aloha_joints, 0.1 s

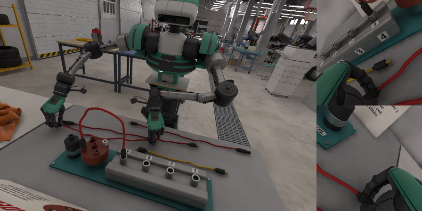R joints 39 71 -51 92 56 -42 18, 531 -416 35, 1 -12 -99, 99 12 0, 13, tips 15 33 124, 23 61 126, 7 61 125, -10 43 56, -22 42 51. L joints 63 27 -90 107 23 -97 98, 442 46 25, -2 10 -100, -94 -33 -1, 12, tips 16 -34 123, 22 -61 125, 9 -61 124, -10 -41 57, -21 -41 52. Torso joints 285. Base. Camera 989 176 523, -86 -19 -48, -28 95 11
[1.103, 0.463, -1.565, 1.861, 0.396, -1.693, 1.714, 0.12, 0.016, -0.034, 0.123, 0.022, -0.061, 0.125, 0.009, -0.061, 0.124, -0.010, -0.041, 0.057, -0.021, -0.041, 0.052, 0.679, 1.234, -0.885, 1.609, 0.970, -0.727, 0.307, 0.13, 0.015, 0.033, 0.124, 0.023, 0.061, 0.126, 0.007, 0.061, 0.125, -0.010, 0.043, 0.056, -0.022, 0.042, 0.051, 0.285, 0.000, 0.000, 0.000]

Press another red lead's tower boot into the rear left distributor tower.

[1.088, 0.566, -1.519, 1.973, 0.382, -1.582, 1.740, 0.00, 0.020, -0.072, 0.103, 0.020, -0.040, 0.115, 0.005, -0.043, 0.115, -0.011, -0.042, 0.056, -0.021, -0.041, 0.051, 0.685, 1.257, -0.859, 1.576, 1.231, -0.709, 0.161, 0.00, 0.018, 0.057, 0.115, 0.021, 0.049, 0.121, 0.006, 0.050, 0.120, -0.010, 0.042, 0.056, -0.021, 0.041, 0.052, 0.285, 0.000, 0.000, 0.000]
